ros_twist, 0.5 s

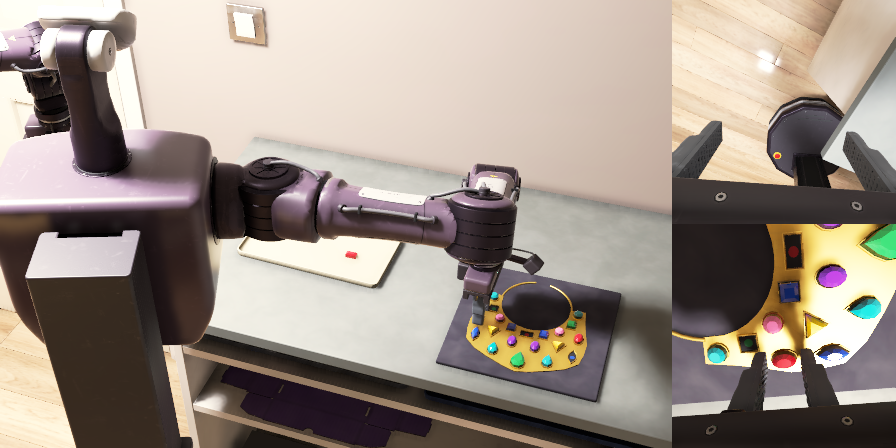R 253 -570 27, 0 0 -100, -93 36 0, 29. L 477 193 200, 0 0 -100, 0 -100 0, 110. Base. Camera -1090 -348 1320, 78 2 -63, 0 -100 -3

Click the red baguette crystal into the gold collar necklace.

right_twist: {linear: {x: 0.001, y: 0.001, z: 0.023}, angular: {x: 0.00, y: 0.00, z: 0.00}}
right_gripper: {position: 0.026}
left_twist: {linear: {x: 0.000, y: 0.000, z: 0.000}, angular: {x: 0.00, y: 0.00, z: 0.00}}
left_gripper: {position: 0.110}
cmd_vel: {linear: {x: 0.000, y: 0.000}, angular: {z: 0.000}}
